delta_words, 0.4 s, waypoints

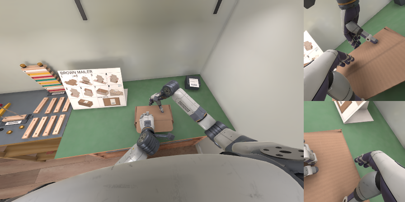R 31 614 384, 6 96 -27, -70 23 68, 96, tips 15 -13 122, 21 106 124, 4 106 125, -12 107 121, -28 104 102. L -11 597 249, -2 97 24, 8 24 -97, 96, tips 15 12 123, 21 -106 124, 4 -107 125, -12 -107 122, -28 -104 102. Base. Head -9 54. Camera 705, 0 81 58, 100 0 0

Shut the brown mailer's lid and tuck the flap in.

R right 1 up 1 near 1 tipnear 1 tipright 1t500501501i500500500m500500500r500500500l500500499 L right 1 up 3 away 6 tipnear 3 cw 1t500500500i500500500m500500500r500500500l500500500 B500500500 E500500
